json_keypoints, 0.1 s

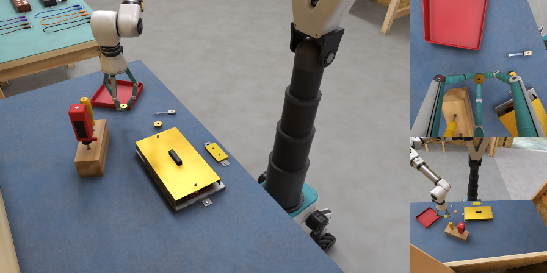R 516 -357 78, -1 0 -100, -35 94 0, 21, tips 0 -16 199, 15 9 200, -15 9 199. Base. Camera 885 591 808, -45 -59 -67, -79 61 0
{"arm": {"points": [516.6, -357.4, 197.9, 522.8, -376.7, 77.8, 508.4, -337.8, 78.0], "thumb": [0.0, -16.2, 198.9], "index": [15.4, 9.2, 199.6], "middle": [-14.7, 9.0, 198.8]}, "base": [0.0, 0.0, 0.000]}

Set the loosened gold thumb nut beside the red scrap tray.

{"arm": {"points": [518.7, -372.5, 158.4, 515.1, -384.8, 38.3, 520.7, -358.8, 38.4], "thumb": [1.0, -6.6, 196.2], "index": [0.3, 0.2, 193.6], "middle": [-1.9, 3.1, 194.7]}, "base": [-0.1, -0.1, 0.000]}
